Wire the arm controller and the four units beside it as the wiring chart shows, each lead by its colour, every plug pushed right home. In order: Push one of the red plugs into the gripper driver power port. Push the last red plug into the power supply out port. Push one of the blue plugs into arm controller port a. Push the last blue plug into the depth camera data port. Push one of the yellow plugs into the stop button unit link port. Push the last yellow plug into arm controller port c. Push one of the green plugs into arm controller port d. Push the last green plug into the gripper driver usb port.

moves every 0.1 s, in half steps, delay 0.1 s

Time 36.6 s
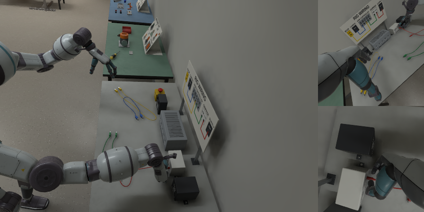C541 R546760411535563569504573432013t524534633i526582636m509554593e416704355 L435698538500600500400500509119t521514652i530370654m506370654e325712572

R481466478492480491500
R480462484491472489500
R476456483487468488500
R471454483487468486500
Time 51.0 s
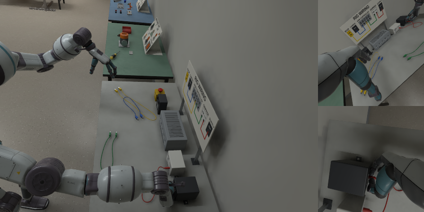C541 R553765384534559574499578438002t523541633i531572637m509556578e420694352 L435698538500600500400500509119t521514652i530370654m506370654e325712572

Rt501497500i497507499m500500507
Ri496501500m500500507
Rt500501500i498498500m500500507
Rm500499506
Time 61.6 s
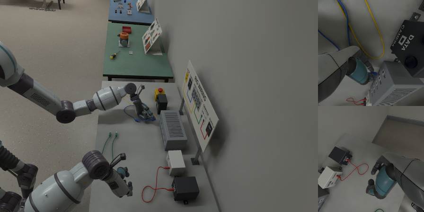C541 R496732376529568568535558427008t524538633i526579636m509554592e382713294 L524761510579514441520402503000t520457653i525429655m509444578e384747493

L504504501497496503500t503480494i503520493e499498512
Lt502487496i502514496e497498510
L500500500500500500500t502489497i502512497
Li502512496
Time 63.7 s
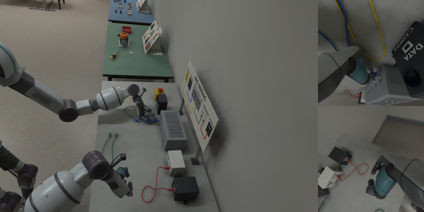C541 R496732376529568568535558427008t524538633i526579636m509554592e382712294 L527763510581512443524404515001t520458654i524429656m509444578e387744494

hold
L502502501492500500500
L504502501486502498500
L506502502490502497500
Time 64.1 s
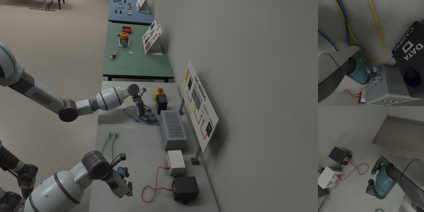C541 R496732376529568568535558427008t524538633i526579636m509554592e382712294 L527763510581509442524405519001t520458654i524429656m509444578e388744494

L508502500496502499500t502486496i502514495
L510502501t503484495i503516494
L510504501t503482495i503518494
Lt503484495i503516495
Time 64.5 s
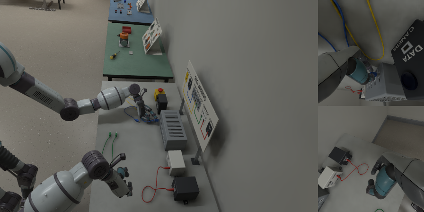C541 R496732375529568568535558427008t524538633i526579636m509554592e382712294 L528763511581508442524405520000t520457654i524429656m509444578e390742495

Lt503482495i503518494
Lt503480494i503520493
Lt503478493i503522492
Lt504476491i504525490
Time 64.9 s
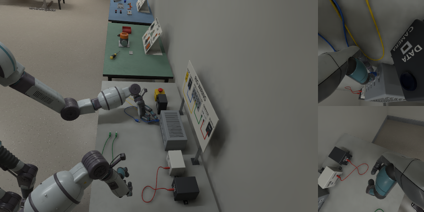C541 R496732375529568568535558427008t524538633i526579636m509554592e382712294 L528763511581509442525405520000t520457654i524429656m509444578e390742495

hold
L504502499t504475491i505526490
L506502500t504474491i504527489
L511504499497500497500
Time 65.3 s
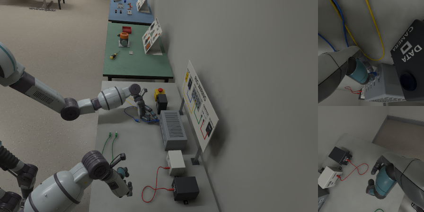C541 R496732376529568568535558427008t524538633i526579636m509554592e382712294 L529763511581509442525405520000t520456653i524429656m509444578e390742495

L515504500
L515502500497500497500
L516500501495500496500
L519500499
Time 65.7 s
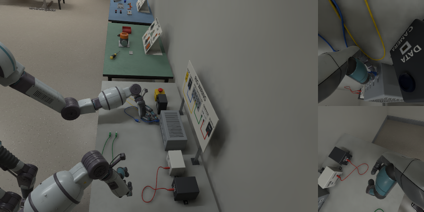C541 R496732376529568568536558427008t524538633i526579636m509554592e382713294 L530763511581509442526406522000t519454653i530429656m509444578e392741495

L521500500495502494500
L521500498495502494500
L524502496
L524502496
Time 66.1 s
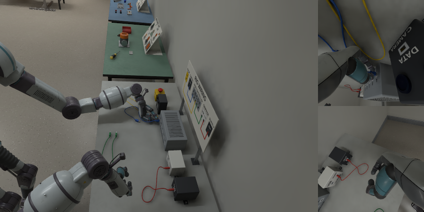C541 R495731376529568568536558427008t524538633i526579636m509554592e382712294 L531763511581508442526406523000t518453652i530428657m509444578e393739496

L516502496502500494500
L507502496506500495500
L506504495
L506504495
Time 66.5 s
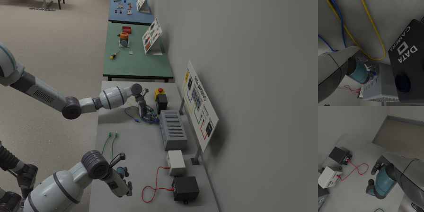C541 R496732376529568568535558427008t524538633i526579636m509554592e382712294 L531763511581509442526406521000t517452652i531428657m509444578e392740495

L507502496
L511502497
hold
hold
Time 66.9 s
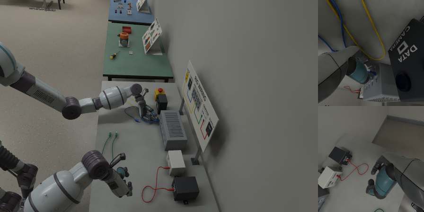C541 R496732376529568568535558427008t524538633i526579636m509554592e382713294 L531763511581509442525406521000t517452652i531428657m509444578e393740495

hold
Lt505486495i497521491m500501503
Lt505500499i495506496m500502509
Lt504509501i495494499m500501508
L507504496t506509501i498493499m500501510
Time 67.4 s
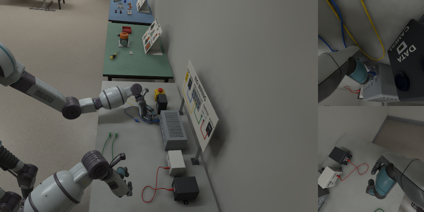C541 R496732376529568568535558427008t524538633i526579636m509554592e382712294 L532763511581509442525405520000t518457652i525427655m509446586e393740496

Lt504508501i497493499m500500507
Lt501503500i497494499
Li498494500
L499512496499502496500i498494500
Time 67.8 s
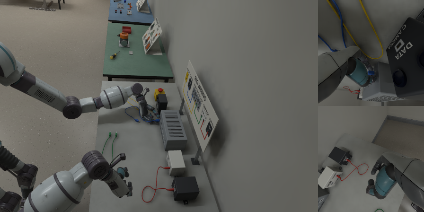C541 R496732375529568568535558427008t524538633i526579636m509554592e382712294 L532762511581509442525405519007t521462653i524423654m509446593e394739496

L497512495509504490500
L494512498521508485500i498494500
L492512500528510481500i498493501
L493512504528510481500
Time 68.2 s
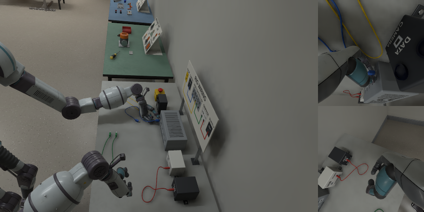C541 R496732375529568568535558427008t524538633i526579636m509554592e382713293 L531762510578513439519402504008t522463653i523422654m509446593e390742496

L494512505517506486500
hold
L499510504
hold
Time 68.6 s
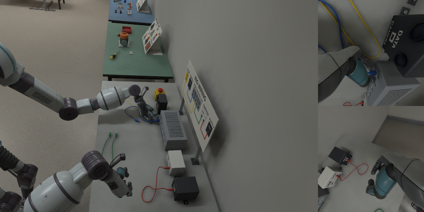C541 R496732375529568568535558427008t524538633i526579636m509554592e382713294 L530762511578513438513401496009t522463653i523421655m509446593e388743496

Lt500499500i499498500
Lt500496500i500503500
Li501504500
Lt500496500i500499500
Lt500497500
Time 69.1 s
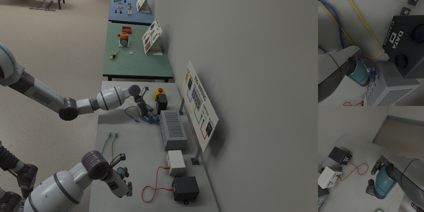C541 R496732375529568568535558427008t524538633i526579636m509554592e382713294 L530763511578513438513401496003t522458653i524424655m509447592e388744496

Lt500497500
Lt500497500
L499508504501500498500t500497500
Lt500496500
Lt500497499i500503499
Lt501489496i502511497m500499498
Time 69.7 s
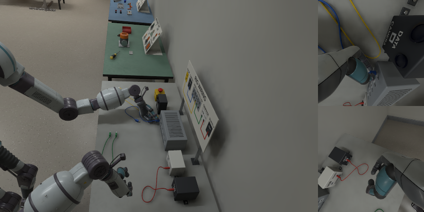C541 R496732375529568568535558427008t524538633i526579636m509554592e382712294 L530763511578513438513401496000t522455653i524423654m509447592e388744496

Lt502482493i503519494m500500496
Lt502480493i503519494m500500496
L499506502m500500496
Lm500500496
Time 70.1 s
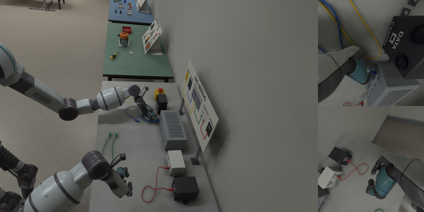C541 R496732375529568568535558427008t524538633i526579636m509554592e382712294 L530763511578513438513401496000t522454653i524426654m509446587e387744496

Li503518493m500500496
Lm500500496
hold
Lm500499497
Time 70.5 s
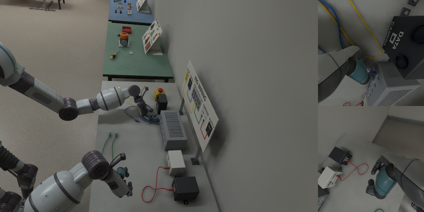C541 R496732375529568568535558427008t524538633i526579636m509554592e382712294 L530763511578513438513401496000t522454653i524426654m509446582e387744496

hold
hold
L504502499498500499500t503475490i504522491m500499498
L509502498496500499500t503474490i504523491
L511502497i504524491
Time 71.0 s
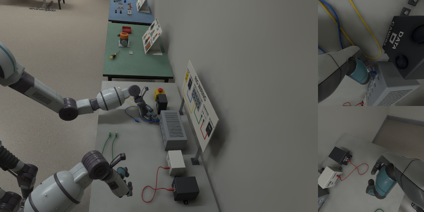C541 R496732376529568568536558427008t524538633i526579636m509554592e382712294 L531763511578512438513401497000t521454653i524426654m509444579e388744496

L515500498496500499500
L517500499
L520500497497500497500
L521500498
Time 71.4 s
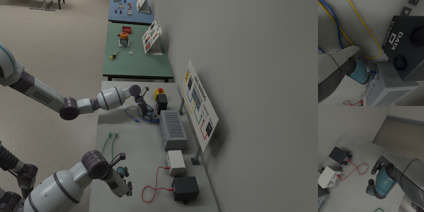C541 R496732376529568568536558427008t524538633i526579636m509554592e382712294 L532763511578511438513401498000t520453652i524425655m509444579e389742496

L521502498
hold
hold
hold
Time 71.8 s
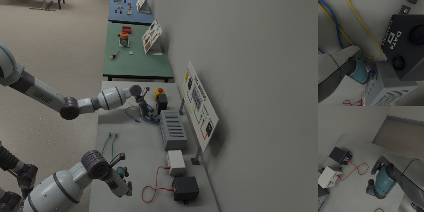C541 R495731376529568568536558427008t524538633i526579636m509554592e382712294 L532763511578511438513401499000t519452652i524425655m509444579e390742496

L506500500
L500500500
L498500499
L496500499
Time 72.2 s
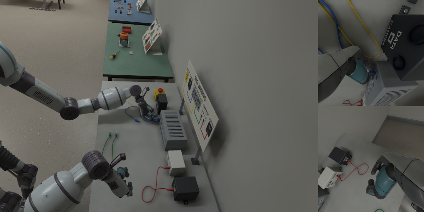C541 R496732375529568568535558427008t524538633i526579636m509554592e382712293 L532763511578511438513401498000t520453652i524425655m509444578e389743496

L502500501
L508500500
L508500500
hold
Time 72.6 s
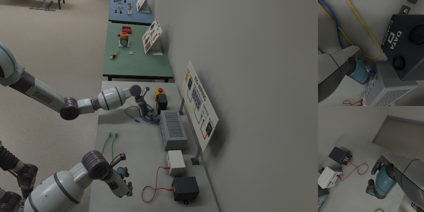C541 R496732376529568568535558427008t524538633i526579636m509554592e382712294 L532763511578511438513401499000t520452652i524425655m509444578e389742496

hold
L506500502t504478492i504523491m500500501
Lt503491497i502513496m499499504
Lt502505500i500500499m499501510
Lt502510501i500496500m500501511
Lt502511501i499496500m500501508
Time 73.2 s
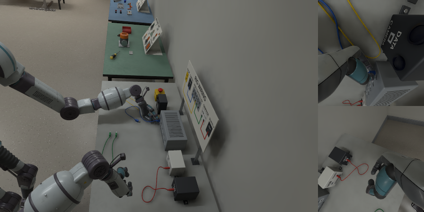C541 R496732375529568568535558427008t524538633i526579636m509554592e382712294 L532762511578511438513401499003t521457652i523423655m509446588e390742496

Li500497500m500501504
Lt500502500i500498500m500500502
Lm500500502
Li500498500
hold
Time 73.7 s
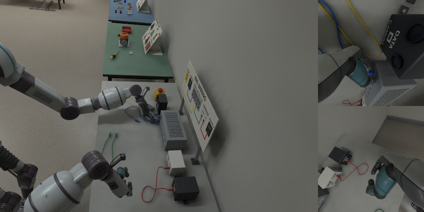C541 R496732375529568568535558427008t524538633i526579636m509554592e382712294 L533762511578511438513401498010t521463653i523421655m509446593e390742496

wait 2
L494504507503502505500t500501500i500497500
L485500515507502510500i500496500
L472492525514500517500
L462484531519500520500
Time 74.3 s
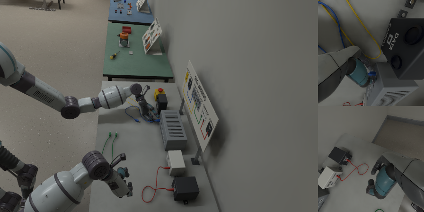C541 R496732376529568568535558427008t524538633i526579636m509554592e382713294 L530762514576521439521402492012t521464653i523418655m509446593e389742499

L468472526521504512500i499500500
L477464516525508501500i500502500
L478458512529512494500
L473450513534514491500e471508535
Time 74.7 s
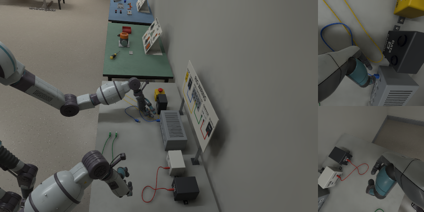C541 R496732375529568568535558427008t524538633i526579636m509554592e382712294 L523754519573536441521407470011t521464653i523419655m509446593e386742504

L469448514534514491500i500501500e468508539
L465450513534514491500e467508536
L462454508534514491500e463508535
L461458505536514492500
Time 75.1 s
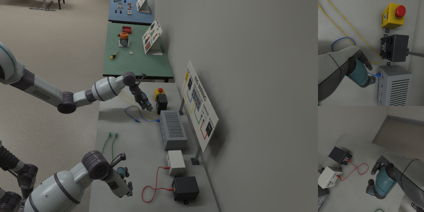C541 R496732376529568568535558427008t524538633i526579636m509554592e382713294 L516745521570545445513416447011t521464653i523419655m509446593e379744513

L455464504536512492500
L450470500534512491500
L445482497534514491500
L443492494534514491500
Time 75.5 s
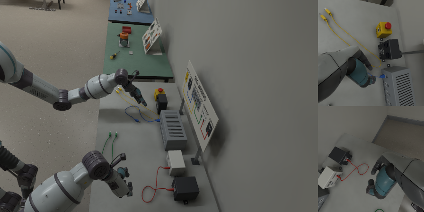C541 R496732375529568568535558427008t524538633i526579636m509554592e382713293 L505739522568555452502433426011t521464653i523419655m509446593e367746520

L446508493534514491500
L449520489534514491500e424512534
L453532489534514491500e420510533
L459540490534514491500e423508528
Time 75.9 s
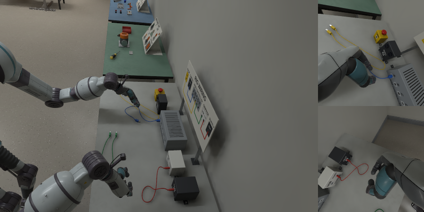C541 R496732375529568568535558427008t524538633i526579636m509554592e382713293 L493743521568562461490455411011t521464653i523420655m509446593e351749527

L463546491534514491500e427508521
L469550493534512491500e430506517
L473554492534512491500e435504515
L477554493534512491500e440502512
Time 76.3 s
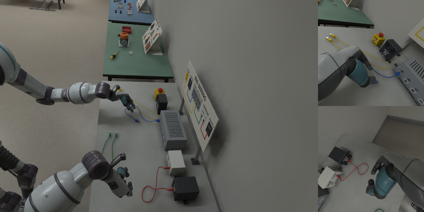C541 R496732375529568568535558427008t524538633i526579636m509554592e382713293 L486755519568568472477484404011t521464653i523420655m509446593e336750532

R500502500 L483548495529512492500
L488536499523508492500
L492524500514504496500
L496512499507502498500
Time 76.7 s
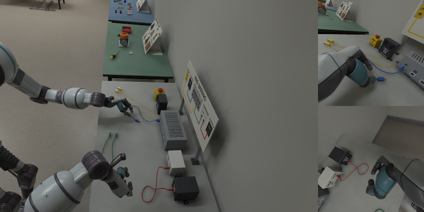C541 R496732376529568568535558427008t524538633i526579636m509554592e382713293 L483761519570568479472499404011t521464653i523420655m509446593e328751533

L500504500
hold
hold
hold
L523508486
